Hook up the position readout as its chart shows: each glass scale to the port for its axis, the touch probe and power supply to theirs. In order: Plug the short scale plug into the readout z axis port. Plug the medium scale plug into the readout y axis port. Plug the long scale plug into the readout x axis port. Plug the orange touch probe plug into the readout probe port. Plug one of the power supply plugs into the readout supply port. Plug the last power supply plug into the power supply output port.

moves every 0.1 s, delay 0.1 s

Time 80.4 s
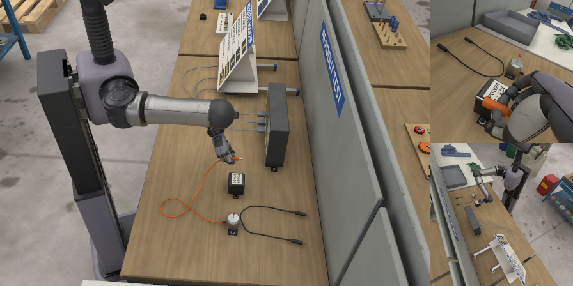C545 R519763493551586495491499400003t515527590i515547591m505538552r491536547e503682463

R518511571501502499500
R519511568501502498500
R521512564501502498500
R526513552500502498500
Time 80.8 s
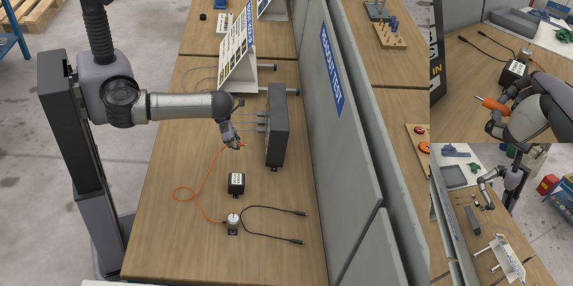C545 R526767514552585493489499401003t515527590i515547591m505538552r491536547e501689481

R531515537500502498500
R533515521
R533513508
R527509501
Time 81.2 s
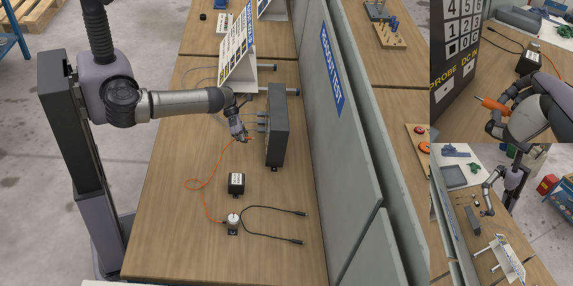C545 R535772524552585492486499401003t515527590i515547591m505538552r491536547e496696493

R520505499500500499500
R512502499
hold
hold
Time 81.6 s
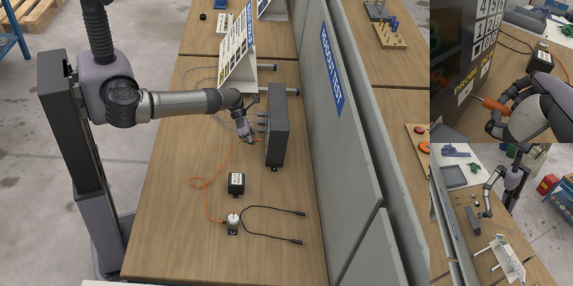C545 R540773523553585492486499401003t515527590i515547591m505538552r491536547e495698494

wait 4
R498499500
R498499499
hold
hold
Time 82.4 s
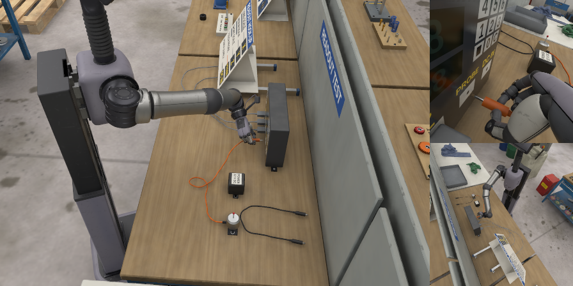C545 R540774523553584492486499401003t515527590i515547591m505538552r491536547e495698494

hold
hold
R501498500500500501500
R504498500500501502500
R506497500501501503500
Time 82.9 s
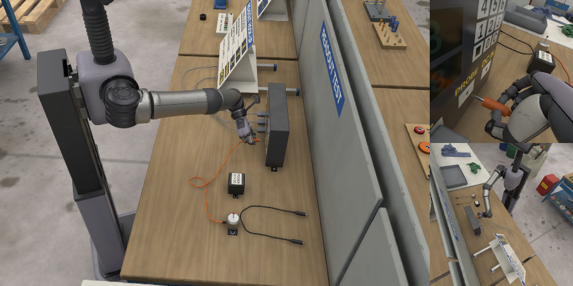C545 R541773523552585492486499401003t515527590i515547591m505538552r491536547e495698494

R506498501501501504500
R506498500
R505498500
R505498500
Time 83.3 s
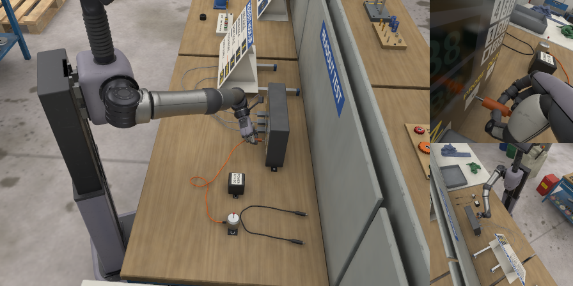C545 R543773523549587492485499401003t515527590i515547591m505538552r491536547e494698494

R505499500
hold
hold
hold
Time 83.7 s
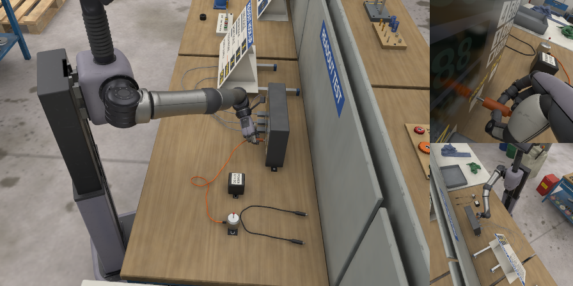C545 R544773523549587492485499401003t514527590i515547591m505538552r491536547e494698495

hold
R503499500500498498500t502508497i502491496m500500501
R505498500500497497500t503514494i503486492r500500501
R507498501500496495500t504518490i504483488
R508498501500496495500t503518490i503482487
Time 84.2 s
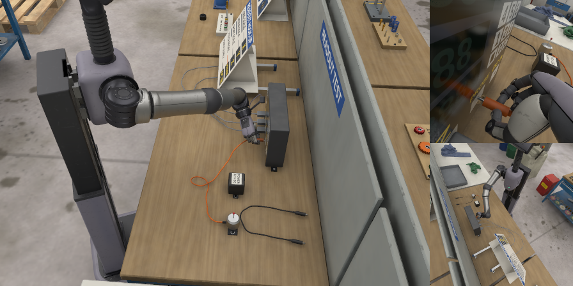C545 R545773523551586493488500401002t514528590i516547592m505538553r491536547e494698495

R508499501500497495500t504519489r500501500
R508499501500497496500t503518490m500500499
R510499501500497496500
R511499502500497496500
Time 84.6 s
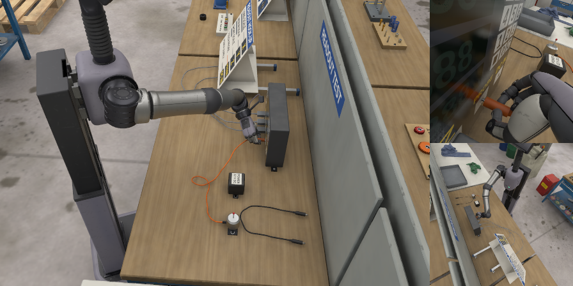C545 R546773523555583495491500400002t514528590i515548592m505538553r491536547e494698495

R512499502
R513499501
hold
hold
